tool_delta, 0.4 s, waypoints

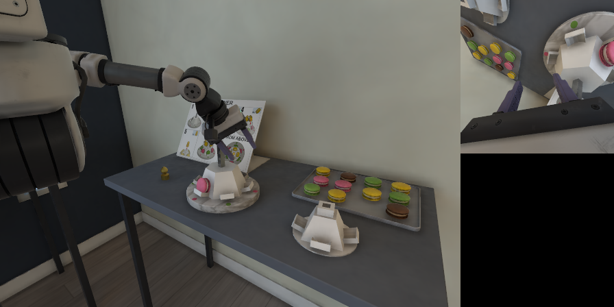R 22 206 627, 47 83 30, -88 47 7, 62. Base. Camera 1225, -2 32 95, 100 5 0

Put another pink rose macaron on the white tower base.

R511433549496507447500 B500500500
